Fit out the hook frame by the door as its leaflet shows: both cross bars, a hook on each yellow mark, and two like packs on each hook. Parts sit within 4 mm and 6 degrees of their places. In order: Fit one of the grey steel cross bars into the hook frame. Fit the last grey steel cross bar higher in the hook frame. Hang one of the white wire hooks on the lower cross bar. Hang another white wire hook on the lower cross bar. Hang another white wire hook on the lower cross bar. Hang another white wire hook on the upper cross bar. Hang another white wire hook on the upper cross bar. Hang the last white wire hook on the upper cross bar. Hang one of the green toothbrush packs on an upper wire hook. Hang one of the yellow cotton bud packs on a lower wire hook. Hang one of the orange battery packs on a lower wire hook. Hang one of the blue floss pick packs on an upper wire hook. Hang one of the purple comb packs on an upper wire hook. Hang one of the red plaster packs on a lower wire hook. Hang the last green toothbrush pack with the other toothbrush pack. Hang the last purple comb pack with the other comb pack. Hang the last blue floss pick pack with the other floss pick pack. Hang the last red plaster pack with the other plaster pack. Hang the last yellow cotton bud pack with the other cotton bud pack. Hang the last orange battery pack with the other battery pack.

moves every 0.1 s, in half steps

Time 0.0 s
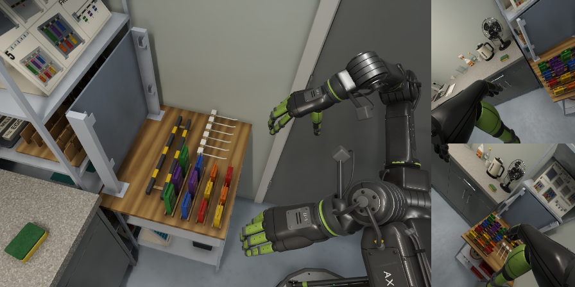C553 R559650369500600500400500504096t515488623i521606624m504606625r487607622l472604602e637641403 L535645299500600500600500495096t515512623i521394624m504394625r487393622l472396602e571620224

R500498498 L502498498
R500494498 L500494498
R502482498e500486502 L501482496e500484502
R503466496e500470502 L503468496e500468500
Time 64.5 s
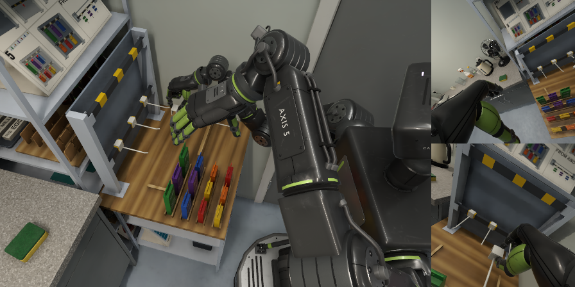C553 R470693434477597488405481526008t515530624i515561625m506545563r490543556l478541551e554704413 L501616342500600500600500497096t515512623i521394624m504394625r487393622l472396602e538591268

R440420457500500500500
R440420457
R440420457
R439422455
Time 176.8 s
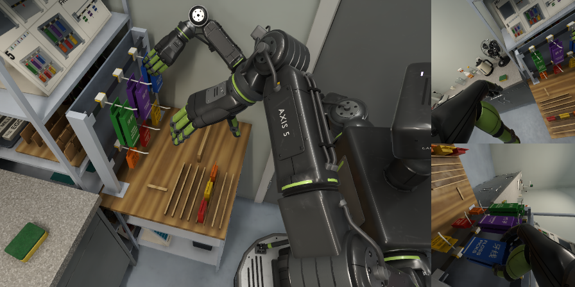C553 R456668455432571519473500404047t515516624i521578626m504578625r488572622l472574609e545668434 L501616342500600500600500497096t515512623i521394624m504394625r487393622l472396602e538591268

hold
R502496498
hold
hold
Rt500510499i500494499m500497500
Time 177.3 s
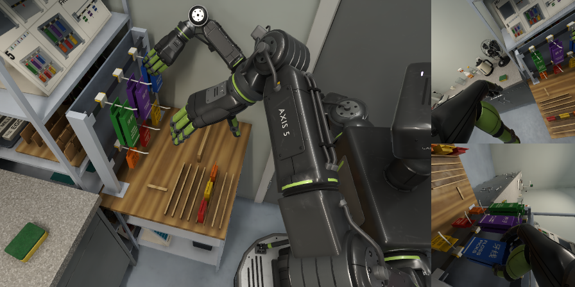C553 R455668456432571519473500404047t515516624i521578626m504578625r488572622l472574609e545668434 L501616342500600500600500497096t515512623i521394624m504394625r487393622l472396602e538591268

R503496496500500498500t500503500i500498500m500499500
Rt500499500i500501500m500501500r500501500l500501500
R505496497500500502500t500497500i500503500m500503500r500504500l500504500
R509492495t500495500i500505500m500505500r500506500l500506500
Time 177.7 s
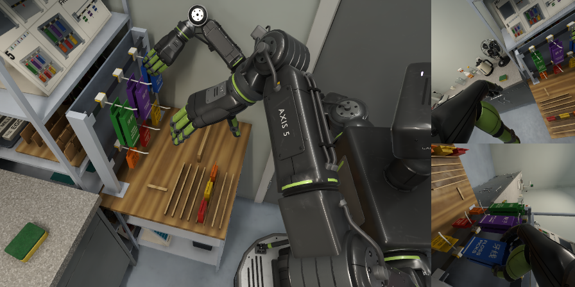C553 R455668456432571519473500404050t515514624i521579626m504579625r488572622l472575609e545667434 L501616342500600500600500497096t515512623i521394624m504394625r487393622l472396602e538591268

R516486493t500493500i500508500m500507500r500512500l501510500
R525482484t500495500i500505500m500504500r500511500
R533486475t500498500i500502500r500507500l500507500
R538504458l500503500
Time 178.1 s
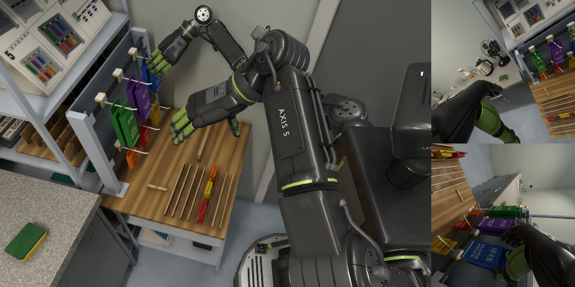C553 R460666453432570519473500404063t515508624i522586626m504585625r488585622l473586609e547671435 L501616342500600500600500497096t515512623i521394624m504394625r487393622l472396602e538591268

R543524438
R544542424
R545550418
R543554416e538578470
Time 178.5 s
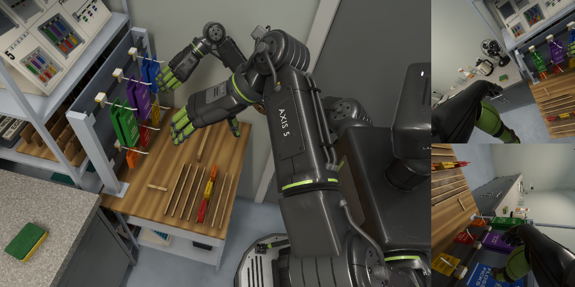C553 R469674438432570519473500404062t515508624i522585626m504585625r488585622l473588609e556687433 L501616342500600500600500497096t515512623i521394624m504394625r487393622l472396602e538591268

R543556414
R541556414
R541554416
R541554416
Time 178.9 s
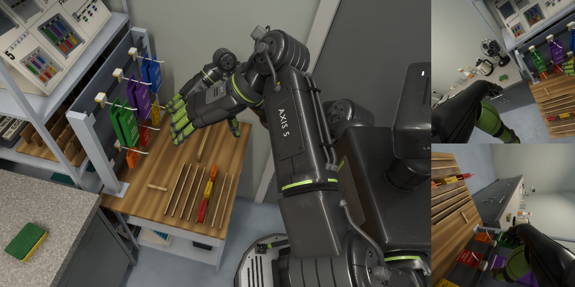C553 R477686421432570519473500404062t515508624i522585626m504585625r488585622l473588609e565702426 L501616342500600500600500497096t515512623i521394624m504394625r487393622l472396602e538591268

R543554414e544558455
R543556414e545554451
R541554416e549548454
R541554416e551544454
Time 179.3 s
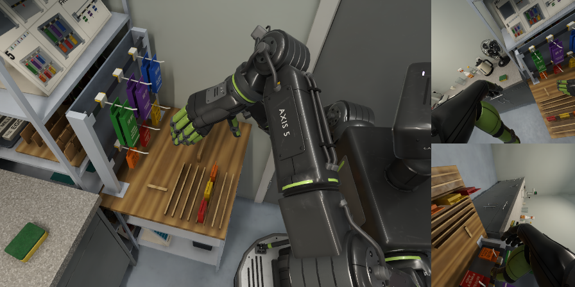C553 R485697405432570519473500404062t515508624i522585626m504585625r488585622l473588609e575714416 L501616342500600500600500497096t515512623i521394624m504394625r487393622l472396602e538591268

R541554416e553540450
R541554414e558536447
R541554416e560532446
R541554416e563528444
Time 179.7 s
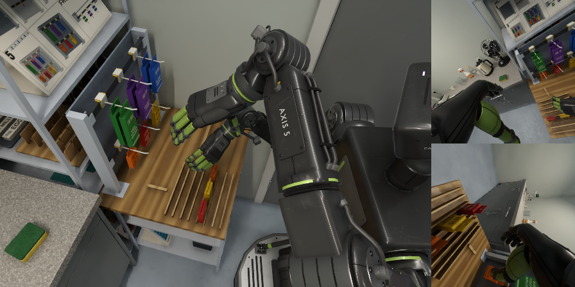C553 R493709387432571519473500404062t515508624i522585626m504585625r488585622l473588609e588722404 L501616342500600500600500497096t515512623i521394624m504394625r487393622l472396602e538591268

R541554416e565522444
R541554414e568516447
R541554416e566506471
R540554420e560498494
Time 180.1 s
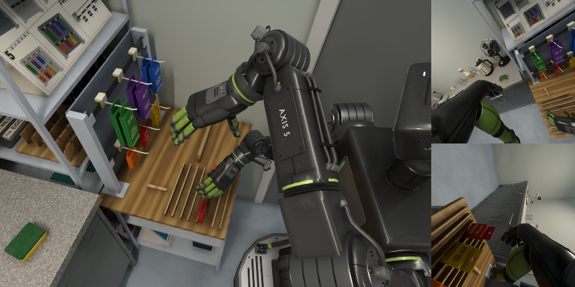C553 R503723367432571519473500404062t515508624i522585626m504585625r488585622l473588609e602725394 L501616342500600500600500497096t515512623i521394624m504394625r487393622l472396602e538591268

R535554425500498502500e551498497
R520550445e532500489
R504542464e513498498
R493530483e496496513
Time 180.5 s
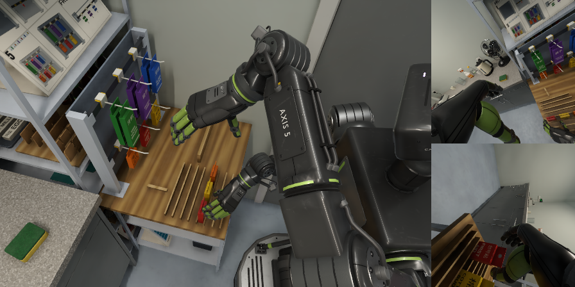C553 R507733355431570519473500404062t515508624i522585626m504585625r488585622l473588609e609725393 L501616342500600500600500497096t515512623i521394624m504394625r487393622l472396602e538591269

R490518498e488496520
R493508503e491498515
Re495498507
hold
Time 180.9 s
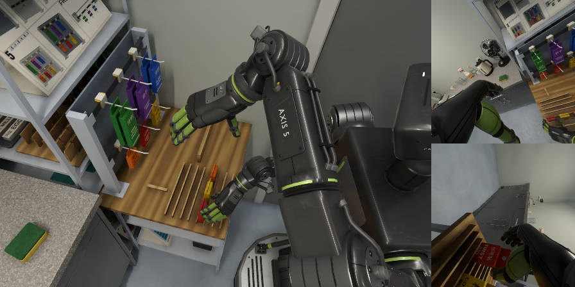C553 R505736355431570519473499404062t515508624i522585626m504585625r488585622l473588609e608724396 L500616342500600500600500497096t515512623i521394624m504394625r487393622l472396602e538591269

hold
R496504499
R487510502
R481516505
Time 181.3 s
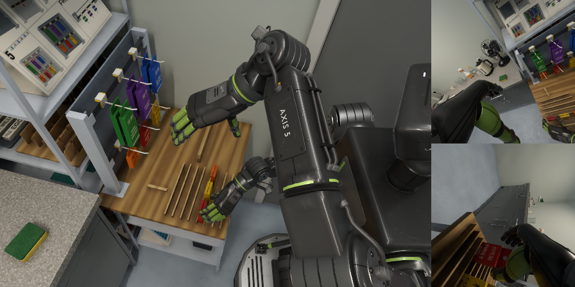C553 R504737355431570519473499404062t515508624i522585626m504585625r488585622l473588609e607725396 L501616342500600500600500497096t515512623i521394624m504394625r487393622l472396602e538591269

R479520506500500498500
R481518505
R487512504t500505500i499495500m500495500r500495500l500495500
R496506501i499490500
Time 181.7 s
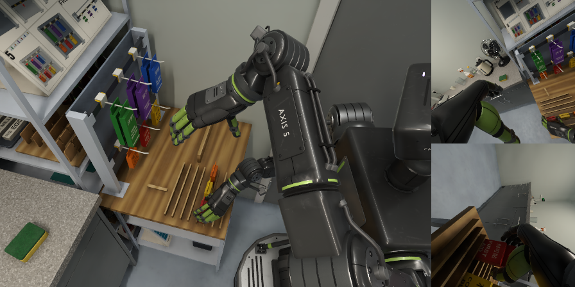C553 R500741356432571519473500404062t515508624i521585626m504585625r488585622l473587609e604725397 L500616342500600500600500497096t515512623i521394624m504394625r487393622l472396602e538591269

R500500498502500502500t500505500i500491500m500495500r500495500
Rt500504500i500495500m500495500r500495500l500496500
Rt500499500i500499500m500498500r500494500l500495500
Rt500506499i500496499r500494500l500493500
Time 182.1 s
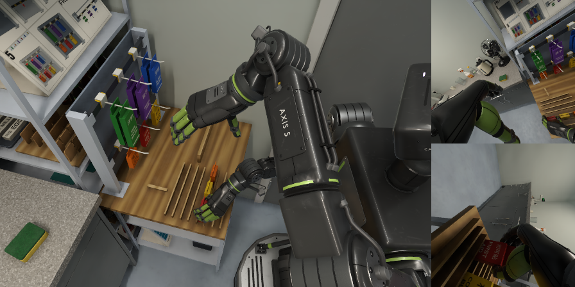C553 R499742356431570519473500404050t515513625i521577626m504578626r488577622l473580609e604725397 L501616342500600500600500497096t515512623i521394624m504394625r487393622l472396602e538591269

Rt501513498i500493498m500498499
Rt501518498i500491499m500497499
R502496498i500490499
R502486498t501517498i499488499m500495499r500497500l500498500
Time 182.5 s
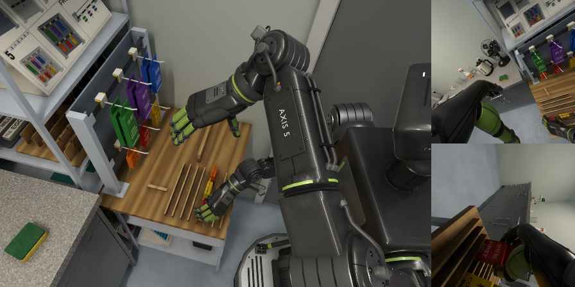C553 R499742356431570519473500404047t515516624i521578626m504579625r488574622l473575609e604725397 L501616342500600500600500497096t515512623i521394624m504394625r487393622l472396602e538591269

R500474500i499486498m500493499l500497500
R498454502t501515498
R491440505500500498500t501514498i500488498m501495499e464500500
R476438520501500492500t501513498i500490498e438498505
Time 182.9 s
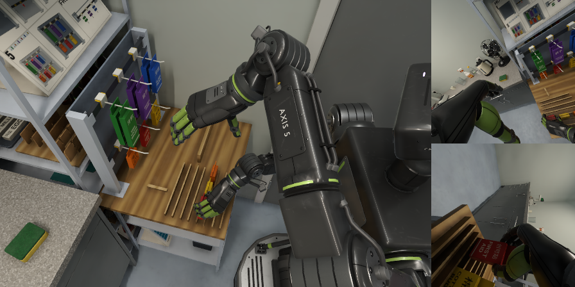C553 R498733357432571519473500404047t515515624i521576626m504577625r488571622l472572609e599725397 L501616342500600500600500497096t515512623i521394624m504394625r487393622l472396602e538591269

R459446538502502488500t501512498i500491498m500497499
R445462561503502484500t501511499i500492499
R442474579503502482500
R447482596502502486500t501513499i499491499e439470546
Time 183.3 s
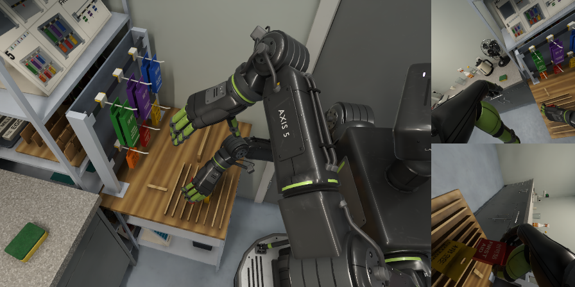C553 R488725369440577521473505404047t515515624i521576626m504577625r488571622l472572609e582721404 L500616342500600500600500497096t515512623i521394624m504394625r487393622l472396602e538591269

R458488600502502490500e462472544
R466490604501502496500e478472547
R467492606e486474546
R466498604499500508500t501511499i500491499e495476540
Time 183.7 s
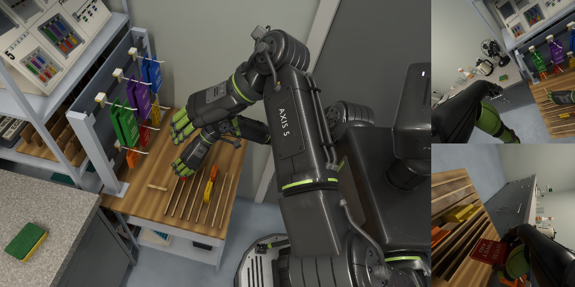C553 R480724389444580522472507404047t515515625i521576626m504577625r488571622l472572609e576715414 L501616342500600500600500497096t515512623i521394624m504394625r487393622l472396602e538591268

R461500605500498514500i500492499e498480534
R460502603499498516500t500510499m501498500
R459502598499498518500
R457500584497498516500
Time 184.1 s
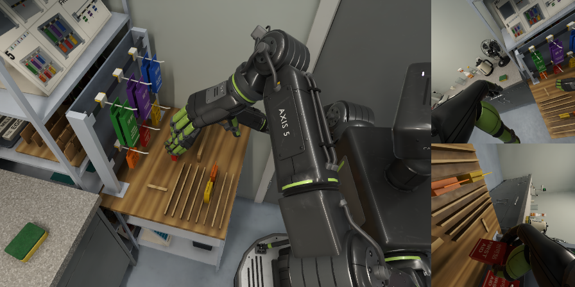C553 R470725414435573520473502404048t515515625i521576626m504578625r488571622l472572609e575711421 L501616342500600500600500497096t515512623i521394624m504394625r487393622l472396602e538591268

R459498562498500510500
R467498537501500506500
R477496514
R489496502
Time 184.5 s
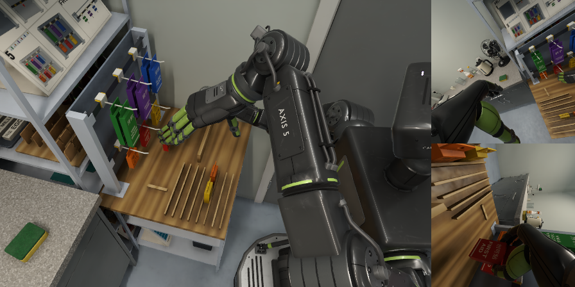C553 R462725424431570519474500403048t515515625i521576626m504578625r488571622l472572609e569707422 L500616342500600500600500497096t515512623i521394624m504394625r487393622l472396602e538591268

Rt501510499
hold
hold
R496496497498504500500
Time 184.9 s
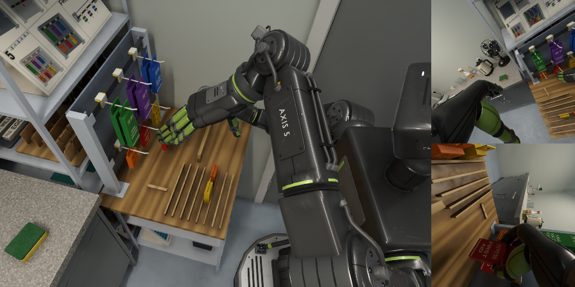C553 R462724424431570519474500403048t515515625i521576626m504578625r488571622l472572609e569707422 L501616342500600500600500497096t515512623i521394624m504394625r487393622l472396602e538591268

R490494498496506497500
R482494499
R477494502
R475500506
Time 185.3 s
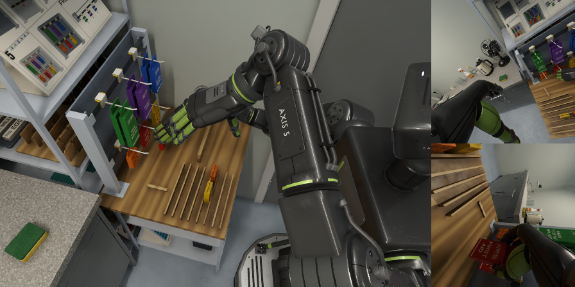C553 R459724424433571519471499404048t515515625i521576626m504578625r488571622l472572609e565706422 L501616342500600500600500497096t515512623i521394624m504394625r487393622l472396602e538591268

R472504507
R471504505
R471498505
R477496504t502510499
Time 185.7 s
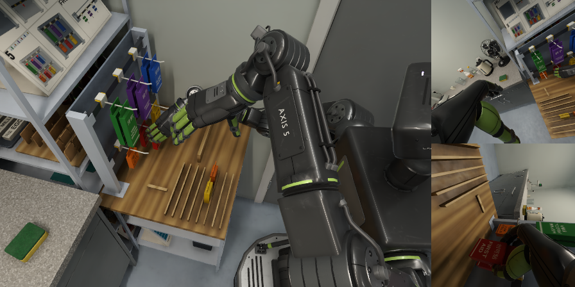C553 R451725426432571519471499404048t515515625i521576626m504578625r488571622l472572609e558702421 L501616342500600500600500497096t515512623i521394624m504394625r487393622l472396602e538591268

R483496503
R491498503
R496498501
R500500498
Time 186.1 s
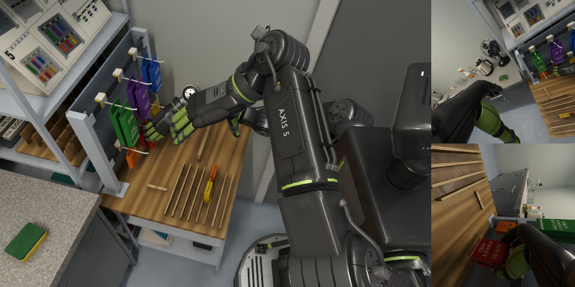C553 R448725427432571519471499404048t516515625i521576626m504578625r488571622l472572609e555701420 L501616342500600500600500497096t515512623i521394624m504394625r487393622l472396602e538591268

hold
hold
hold
R500498498
R498498498t500508499i500494499m500498500
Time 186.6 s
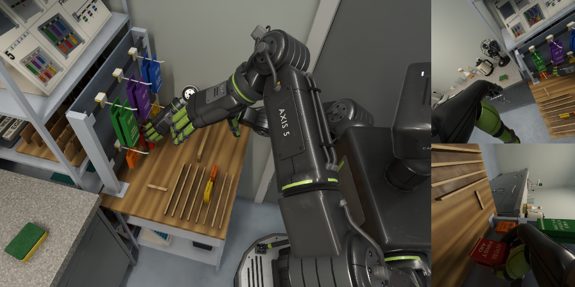C553 R448726427432571519471499404048t516515625i521576626m504578625r488571622l472572609e555701420 L501616342500600500600500497096t515512623i521394624m504394625r487393622l472396602e538591268

Rt500503500i500498500m500499500
R500496498500500498500t500499500i500501500m500501500r500501500l500501500
R502496498500500500500t500497500i500503500m500503500r500504500l500504500
R504494499t500495500i500505500m500506500r500506500l500506500
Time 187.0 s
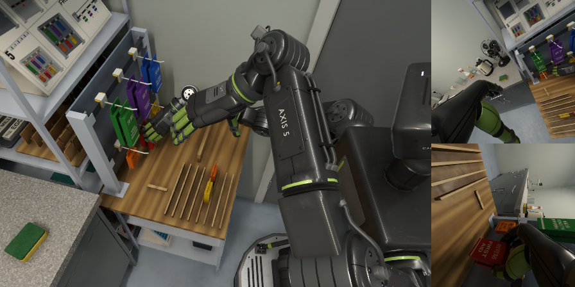C553 R448726427433571519471499404052t516512625i521579626m504580626r488573622l472574609e555700420 L501616342500600500600500497096t515512623i521394624m504394625r487393622l472396602e538591268

R509490495t500493500i500509500m500508500r500514500l500514500
R514484492t499496500i500506500m500505500l500512500
R529478487500500502500
R542472481499498504500t499502500m500499500
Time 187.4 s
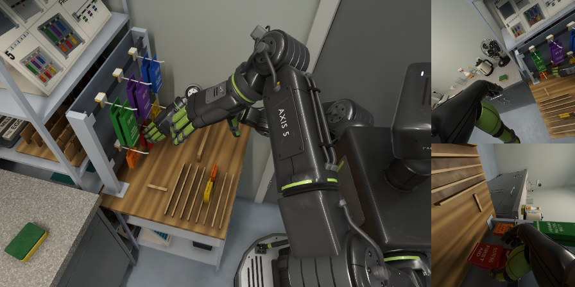C553 R452723425432571519471498404063t515507625i521586626m504586626r488585622l472588609e558702421 L500616342500600500600500497096t515512623i521394624m504394625r487393622l472396602e538591268

R560472468497494508500t500506500i500498500m500498500e552532503
R573476456494492509500t500500499i500501500m500500499e565538497
R583482443492490509500t500504500i500498500m500499500e576540493
R586488438492490509500t500498500i500500499m500501500e581538490
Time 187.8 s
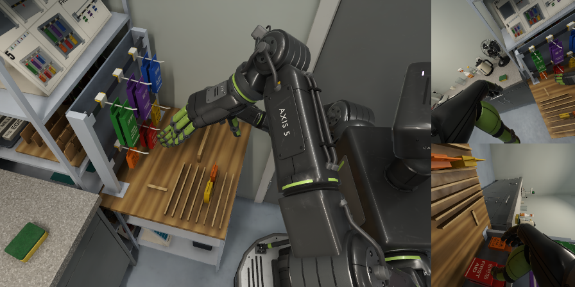C553 R468718416426567512477493403059t515511624i521585626m504584625r488586622l472588609e572709421 L501616342500600500600500497096t515512623i521394624m504394625r487393622l472396602e538591268

R587498434494492509500e582538482
R585506432497494506500i500501500e581536476
R584510427497496504500
R582512427
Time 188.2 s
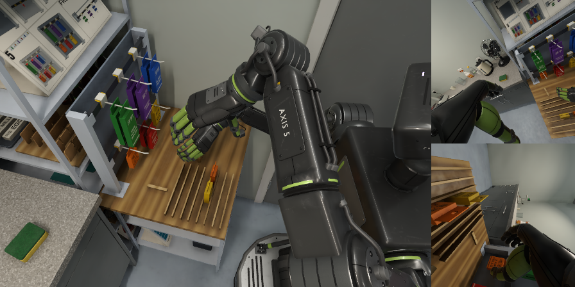C553 R483719403423564509481490402061t515509625i521585625m504585625r488586622l472588609e590717416 L501616342500600500600500497096t515512623i521394624m504394625r487393622l472396602e538591268

R579516429
R579520429500500498500
R577524428503502494500e573514454
R575530428508506491500e570512445
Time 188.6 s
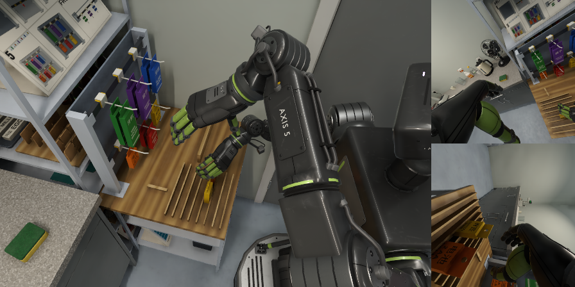C553 R502725386425565511479492402061t515509625i521585626m504585625r488586622l472588609e607721408 L501616342500600500600500497096t515512623i521394624m504394625r487393622l472396602e538591268

R569536431508508489500e565508442
R560538437508506489500e557504443
R537540454506504491500
R513538472503504494500
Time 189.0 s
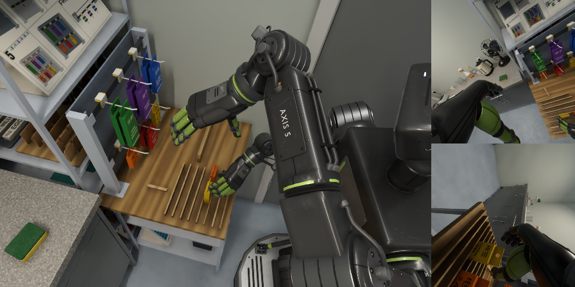C553 R512734375430570518474499403061t515509625i521585626m504585625r488586622l472588609e619722396 L501616342500600500600500497096t515512623i521394624m504394625r487393622l472396602e538591269

R496530489503502496500
R490518498
R494508501
hold
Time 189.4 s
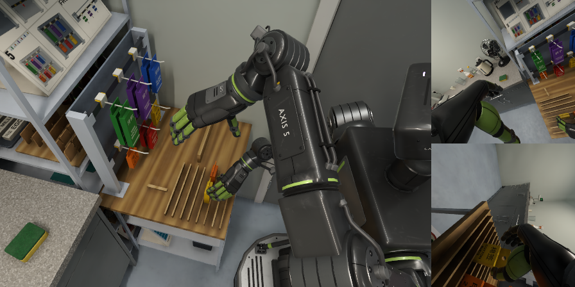C553 R511737375431570519474500404061t515509625i521585626m504585625r488586622l472588609e619722394 L500616342500600500600500497096t515512623i521394624m504394625r487393622l472396602e538591269

hold
hold
R494504499
R487510502
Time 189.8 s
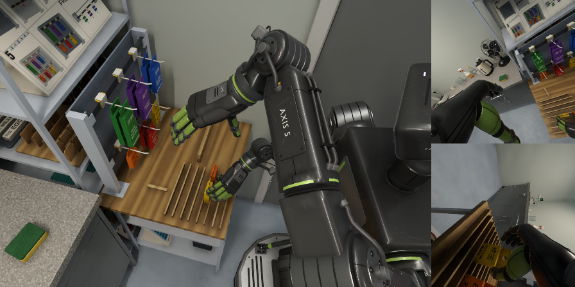C553 R510738375431570519474500404061t515509625i521585626m504585625r488586622l472588609e618723394 L501616342500600500600500497096t515512623i521394624m504394625r487393622l472396602e538591269

R481516505
R477520504500500498500
R479518502
R486514502t500505500i500494500m500495500r500494500l500495500
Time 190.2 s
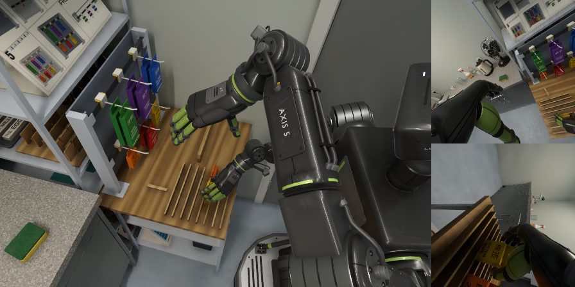C553 R505743376432571519474500404061t515509625i521585626m504585625r488586622l472588609e614723395 L501616342500600500600500497096t515512623i521394624m504394625r487393622l472396602e538591269

Rt500509500i500490500r500490500l500490500
R500500498500500502500t500504500i500496500m500495500r500495500l500496500e503502492
R502498498t500504500i500495500m500495500r500495500l500497500
Rt500499500i500499500m499500500r500496500l500496500
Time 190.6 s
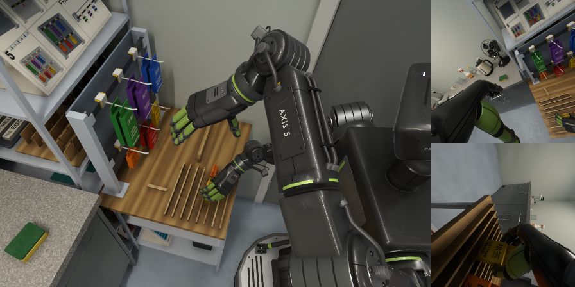C553 R504743376431570518474500404050t515514625i521579626m504580625r488578622l472581610e614724394 L501616342500600500600500497096t515512623i521394624m504394625r487393622l472396602e538591269

Rt500506499i500495499m500499499
Rt501514498i500493499m500498499
Rt501518497i500491499m500496499
R502496498
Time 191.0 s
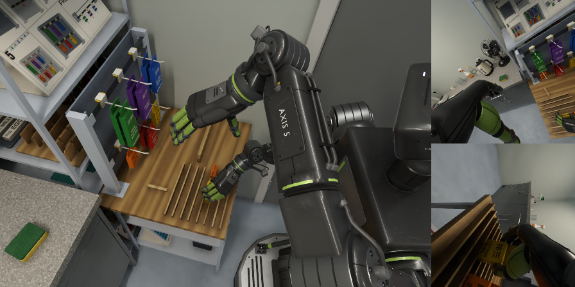C553 R504743376432570518474500404047t515516624i521578625m504579625r488574622l472576610e614724394 L501616342500600500600500497096t515512623i521394624m504394625r487393622l472396602e538591269

R502488498t501517497i499488498m500494499r500497500l500498500
R502476498m500493499
R500456502
R495442505
